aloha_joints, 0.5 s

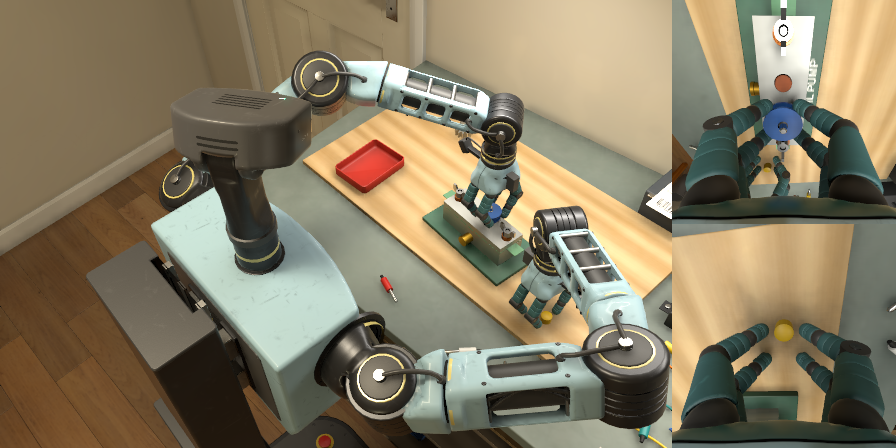R joints 105 47 -115 105 -84 74 60, 467 -197 28, 0 0 -100, -100 9 0, 30, tips 19 -23 131, 19 23 131, -19 22 131, -19 -22 131. L joints 115 -1 -122 64 -52 75 48, 523 -21 109, 0 0 -100, 100 -9 0, 20, tips 19 16 132, 19 -19 131, -19 -20 132, -19 17 132. Torso joints 660. Base. Camera -168 -531 1033, 37 56 -75, 77 -63 -9
[2.009, -0.023, -2.125, 1.123, -0.914, 1.313, 0.844, 0.18, 0.019, 0.016, 0.132, 0.019, -0.019, 0.131, -0.019, -0.020, 0.132, -0.019, 0.017, 0.132, 1.828, 0.824, -2.000, 1.834, -1.465, 1.296, 1.053, 0.27, 0.019, -0.023, 0.131, 0.019, 0.023, 0.131, -0.019, 0.022, 0.131, -0.019, -0.022, 0.131, 0.660, 0.000, 0.000, 0.000]

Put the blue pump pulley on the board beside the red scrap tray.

[2.029, -0.018, -2.113, 1.122, -0.905, 1.336, 0.842, 0.02, 0.019, 0.012, 0.130, 0.019, -0.011, 0.128, -0.019, -0.011, 0.128, -0.019, 0.009, 0.129, 1.866, 0.817, -1.967, 1.827, -1.423, 1.349, 1.047, 0.27, 0.019, -0.023, 0.131, 0.019, 0.023, 0.131, -0.019, 0.022, 0.130, -0.019, -0.023, 0.131, 0.660, 0.000, 0.000, -0.001]
